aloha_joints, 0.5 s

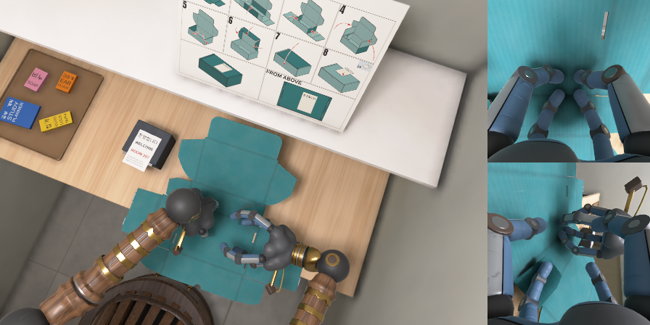R joints 55 24 -51 57 84 -97 -65, 591 -229 83, -4 92 -38, 70 30 65, 100, tips 0 -60 179, 60 0 179, 0 60 179, -58 -1 179. L joints -45 23 19 68 -7 -90 -16, 603 -94 21, 0 0 -100, -73 68 1, 31, tips 0 26 179, 25 0 179, 0 -25 178, -25 1 178. Torso joints 564. Base. Camera 573 -261 1134, 21 8 -97, 35 -94 0
[-0.787, 0.402, 0.332, 1.188, -0.129, -1.574, -0.274, 0.16, 0.000, 0.026, 0.179, 0.025, 0.000, 0.179, 0.000, -0.025, 0.178, -0.025, 0.001, 0.178, 0.959, 0.425, -0.890, 0.997, 1.459, -1.687, -1.141, 0.51, 0.000, -0.060, 0.179, 0.060, 0.000, 0.179, 0.000, 0.060, 0.179, -0.058, -0.001, 0.179, 0.564, 0.000, 0.000, 0.000]

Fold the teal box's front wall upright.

[-0.786, 0.399, 0.331, 1.163, -0.132, -1.544, -0.271, 0.18, 0.000, 0.026, 0.179, 0.026, -0.001, 0.180, 0.001, -0.028, 0.180, -0.027, -0.002, 0.179, 1.208, 0.371, -0.964, 1.267, 1.256, -1.799, -1.055, 0.51, 0.000, -0.060, 0.179, 0.060, 0.000, 0.179, 0.000, 0.060, 0.179, -0.060, 0.000, 0.179, 0.563, 0.000, 0.000, 0.000]
